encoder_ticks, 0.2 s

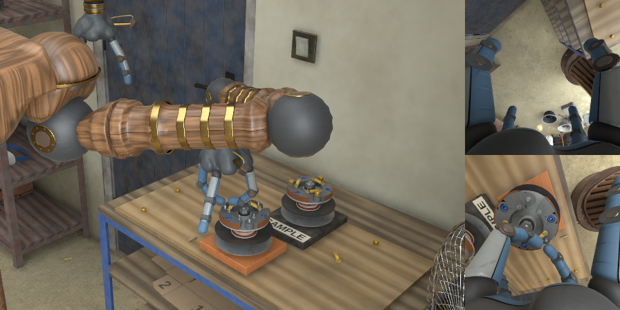R joints 82 100 -99 137 88 -79 -43, 460 -385 133, 1 -5 -100, -13 99 -6, 9, tips 0 -12 158, 143 0 160, 0 16 163, -146 0 158. L joints 45 101 -79 103 -77 98 -30, 664 187 313, 0 0 -100, 0 -100 0, 195, tips 0 110 179, 110 0 179, 0 -110 179, -110 0 179. Torso joints 302. Camera -689 -1043 900, 79 44 -43, 50 -87 2
2976,3183,925,3604,3047,1148,1561,9,0,-12,158,143,0,160,0,16,163,-146,0,158,2555,3196,1145,3214,1171,3162,1705,195,0,110,179,110,0,179,0,-110,179,-110,0,179,302

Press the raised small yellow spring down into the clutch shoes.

2975,3173,909,3601,3034,1154,1560,13,0,-18,165,146,0,157,0,16,163,-146,0,158,2554,3196,1145,3212,1171,3162,1704,195,0,110,179,110,0,179,0,-110,179,-110,0,179,301
